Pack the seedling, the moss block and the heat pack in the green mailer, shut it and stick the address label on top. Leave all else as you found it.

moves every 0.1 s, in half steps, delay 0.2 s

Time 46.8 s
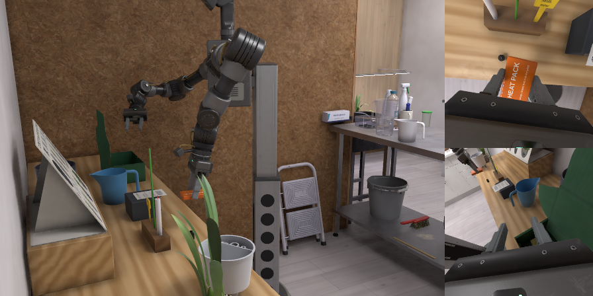C514 R397594747505553415400500495050e436559851 L471621603476597494478500598057e515505578

L421482577500536500500
L417480574500536500500
L417480574500536500500
L419480574500536500500e399554512
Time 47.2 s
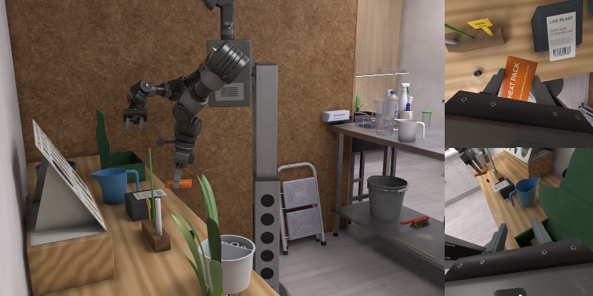C514 R397594747505553415400500495050e436559851 L455617620476597501505500600057e500516577

L423482577500536500500e391546521
L423480579500536500500e386540531
L426482582500536500500e387532537
L426482584500536500500
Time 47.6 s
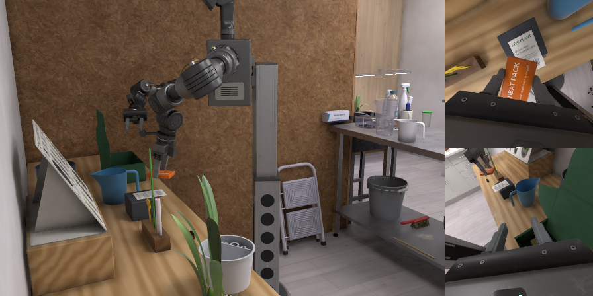C514 R397594747505553415400500495050e436559850 L438613637477597508532500595057e477526581

L428482586498536500500
L432480586500536500500
L434482585500536500500e402494559
L439482579500534502500e412484559
